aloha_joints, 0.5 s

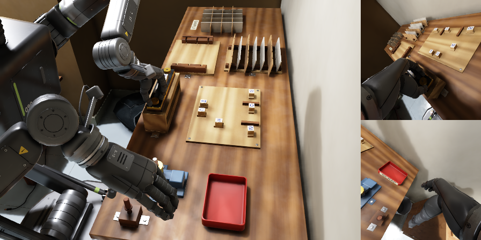R joints 103 66 -69 114 74 -87 46, 503 -297 992, 0 0 -100, 100 0 0, 96, tips 15 -12 123, 21 106 124, 4 106 125, -13 107 122, -28 104 102. L joints 133 16 -114 116 99 -98 154, 417 99 915, 0 0 -100, -45 -89 0, 24, tips 15 -27 124, 24 -66 125, 7 -65 125, -10 -40 66, -22 -39 59. Torso joints 184. Base. Camera 668 -617 1480, -18 73 -66, 98 19 -6
[2.325, 0.272, -1.985, 2.028, 1.721, -1.717, 2.681, 0.25, 0.015, -0.027, 0.124, 0.024, -0.066, 0.125, 0.007, -0.065, 0.125, -0.010, -0.040, 0.066, -0.022, -0.039, 0.059, 1.797, 1.148, -1.196, 1.992, 1.295, -1.519, 0.806, 1.00, 0.015, -0.012, 0.123, 0.021, 0.106, 0.124, 0.004, 0.106, 0.125, -0.013, 0.107, 0.122, -0.028, 0.104, 0.102, 0.184, 0.000, 0.000, 0.000]

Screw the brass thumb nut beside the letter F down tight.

[2.484, 0.047, -2.307, 1.727, 2.303, -1.602, 3.020, 0.18, 0.015, -0.031, 0.124, 0.024, -0.061, 0.125, 0.007, -0.061, 0.125, -0.010, -0.040, 0.065, -0.022, -0.039, 0.059, 1.800, 1.148, -1.195, 1.993, 1.297, -1.521, 0.807, 1.00, 0.015, -0.012, 0.123, 0.021, 0.106, 0.124, 0.004, 0.106, 0.125, -0.013, 0.107, 0.122, -0.028, 0.104, 0.102, 0.183, 0.000, 0.000, 0.000]
